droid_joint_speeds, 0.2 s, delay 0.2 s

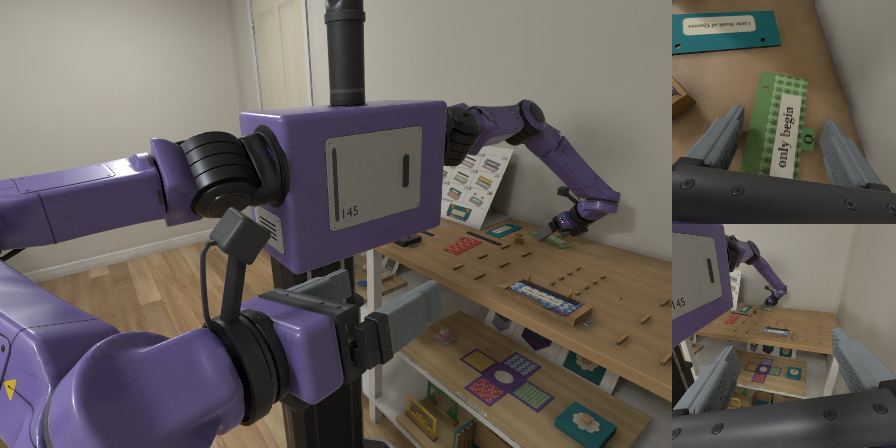R joints 136 89 35 117 150 86 -135, 371 -203 327, -18 98 -7, 95 19 23, 94. L joints 57 99 67 64 60 82 110, 50 796 18, -65 23 -73, 33 94 0, 79. Torso joints 826. Base. Camera 597 -390 505, -79 51 -35, 56 83 -5

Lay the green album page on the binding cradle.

[0.00, -0.01, 0.00, 0.00, 0.00, 0.00, 0.00, 0.00, 0.00, -0.01, 0.00, 0.00, -0.01, 0.02, 0.01, 0.38, 0.000, 0.000, 0.000, 0.00]
